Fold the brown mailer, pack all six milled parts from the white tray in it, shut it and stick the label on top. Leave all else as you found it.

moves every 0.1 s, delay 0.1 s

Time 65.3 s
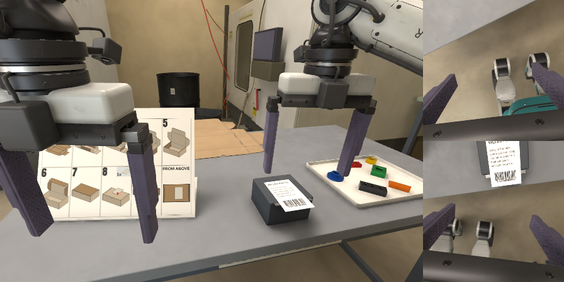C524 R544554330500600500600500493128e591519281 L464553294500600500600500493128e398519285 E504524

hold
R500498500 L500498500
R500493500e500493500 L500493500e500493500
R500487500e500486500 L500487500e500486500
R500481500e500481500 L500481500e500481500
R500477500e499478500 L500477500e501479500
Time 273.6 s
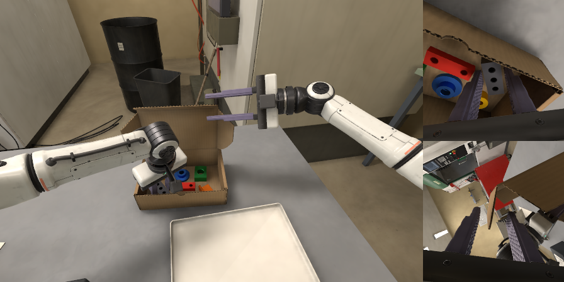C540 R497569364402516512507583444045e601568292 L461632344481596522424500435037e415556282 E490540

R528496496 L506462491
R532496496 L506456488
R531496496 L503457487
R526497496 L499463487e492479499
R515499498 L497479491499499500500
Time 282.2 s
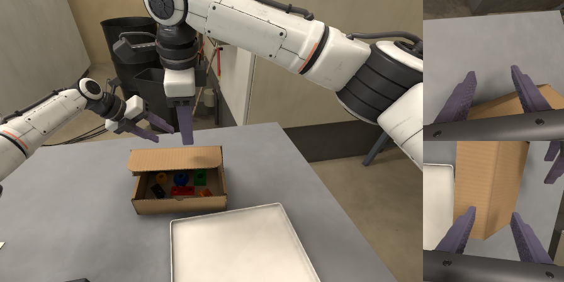C540 R486574344499599517492483598060e555528309 L461608383554576536582443497060e418553284 E490540

R499509490 L506511495
R498518483500501500500e508507501 L512521490
R499525486 L514528486
R500528493 L513528485500501500500
R500532493 L508523484
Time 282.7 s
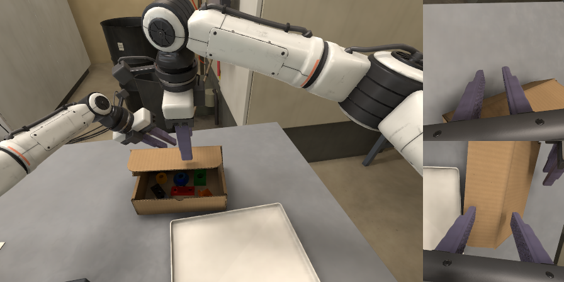C540 R486582338499598518493482598060e557531309 L466617379554576536582444496030e415558282 E490540

R501533491 L504515485
R501531494 L501507490
R500527499
R499523504 L501502499500500499500
R499518507
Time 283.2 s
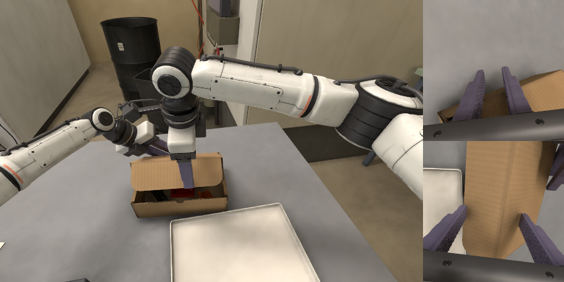C540 R486598336500599517493483598090e559540310 L467623374554576536583444496030e410563278 E490540

R499515508
R500514509
R500515509
R500515507
R500513504
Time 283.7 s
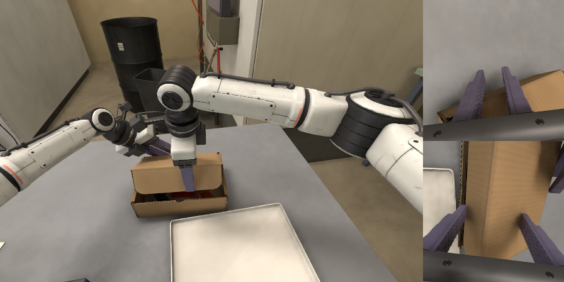C540 R485606340499599517493483598091e558545310 L467622374554576536582443495030e409563278 E490540

R500512502
R500512501
R500513499498500500500
R501512495492501500500e497502500
R501511492487501500500
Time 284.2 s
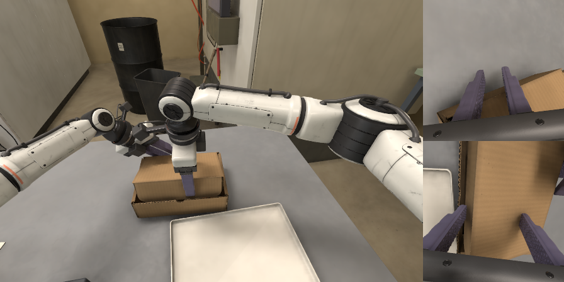C540 R485611340500599516493484598091e558547310 L467622374554576536582443495030e409563278 E490540

R501507493489500499500
R501503494
R501490495500500500500
R500477497505500501500
R499464503508500501500
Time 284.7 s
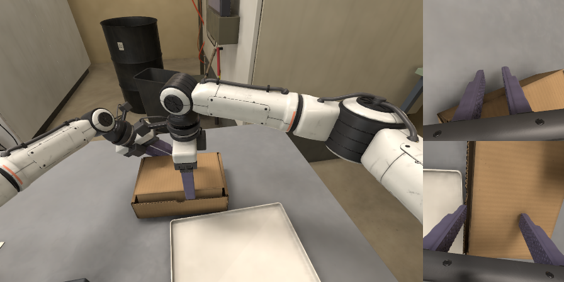C540 R486610337500600507493493599090e557547309 L467623374554576536582443496030e409563278 E490540

R500460506508500500500
R500473505505500500500
hold
hold
hold
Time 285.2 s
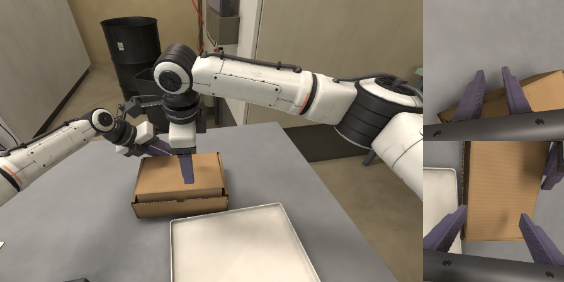C540 R486597339499599517493483598090e559540310 L467623374554576536582443496030e409563278 E490540

R499500499500500500460 L495488504
R499501499500500500460 L489475507e498484504
R495508498498499501460 L482463506e492478502
R490517496496498503460 L475456501e485478498
R488522495495498503460 L471452498e482477496
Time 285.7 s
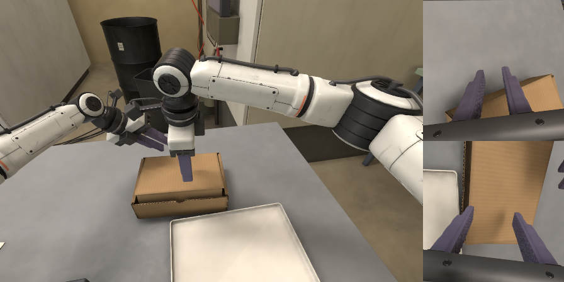C540 R484600338498599515492485599056e558541310 L461611376554576536582443496030e408558279 E490540

R490522495496498503460 L471453495501501501500
R494520497497498502460 L479469486510508506500
R498516499499499501471 L488485476519515512500
R499515500 L492493470523517514500
R500515500 L491493464527518515500
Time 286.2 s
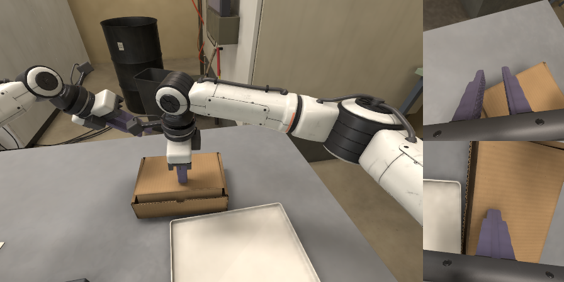C540 R480610336494599509490490599000e557547309 L450593368551575543586457474030e393550271 E490540

R500516500 L489493458530519516500
R500503501 L488492451532520516500e459501438
R501482502 L487491445533519516500e463496429
R512470510 L486492439533517515500
R529471521 L486494436532516515500
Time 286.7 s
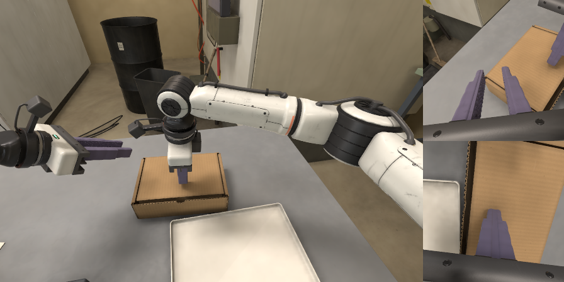C540 R481609337494599510490490599000e557548309 L443589343548557567576511436030e370552239 E490540

R540480531 L486496435529513515500
R544488534e527491499 L485497435527511515500
R535494527e520493499 L487499442522509513500e501481458
R521496516 L491501453515506510500e508481449
R513499510 L492501460512504508500
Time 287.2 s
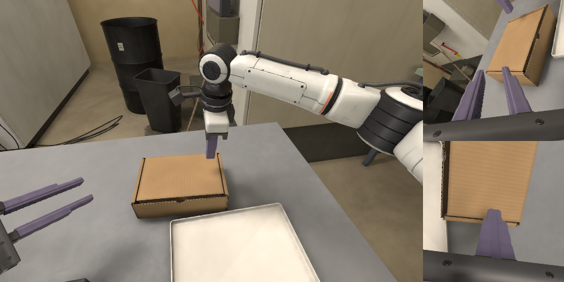C540 R500601352494599509490490599000e569543309 L435587310551534579552560440030e365539198 E490540

R511498508 L491503459512504508500
R506499505 L488505449513505511500
L485508439514505515500
R500500500 L484509435514507516500
L483511436512509516500
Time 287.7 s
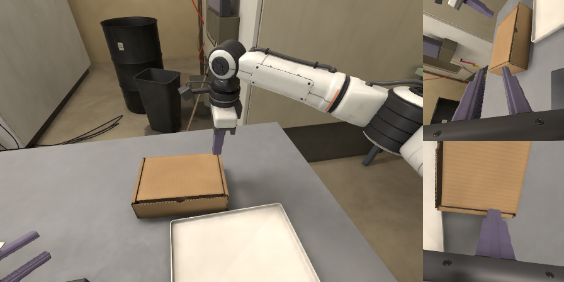C540 R504601354494599509490490599000e571543309 L428589282551525583532583455030e376527172 E490540

L483513439511511516500
L484514441512514516500e516486488
L485515444512517514500
L485515447512519512500
L486515452512521510500
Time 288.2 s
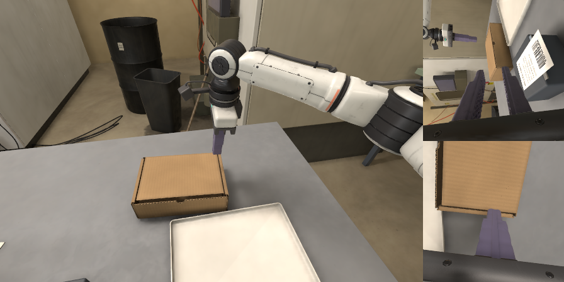C540 R504600354494599510490490599000e571543309 L420595250563523574498596473030e387515161 E490540

L489517460510519507500
L493526477506512504500
L497533493
L499531500
L499523501
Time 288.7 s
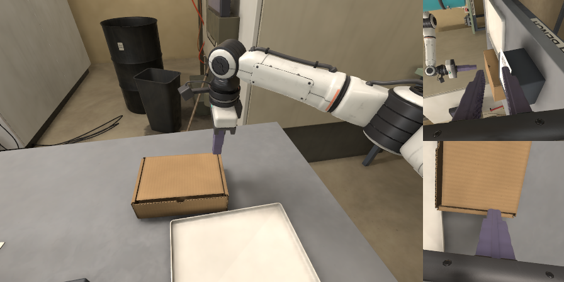C540 R504600354494599510490490599000e572542309 L417607236576520562485598487030e380524166 E490540

L499513501
L499505500
hold
hold
L509502507
L517504514
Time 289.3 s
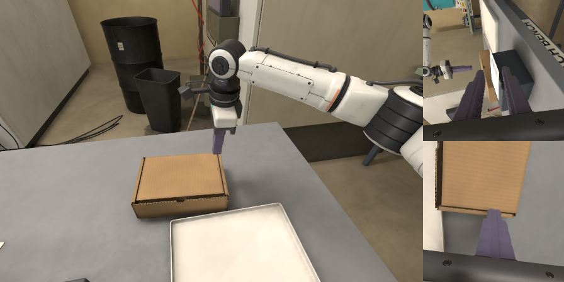C540 R504600354494599510490490599000e571543309 L416612236576520562484598487030e377528169 E490540

L521505517
L520506517
L519505515500499500500e492506513
L515504512e491502516
L509503507
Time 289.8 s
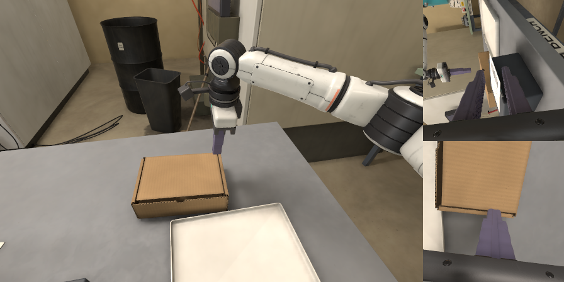C540 R504600354494599510490490599000e571543309 L427614244576520562485598487030e374531174 E490540

hold
hold
hold
L500500500500500500470
hold
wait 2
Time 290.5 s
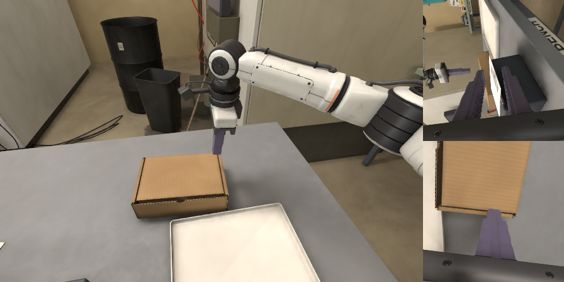C540 R504600354494599510490490599000e571543309 L429615246575520562485598487030e372532176 E490540

hold
hold
hold
hold
L499495500
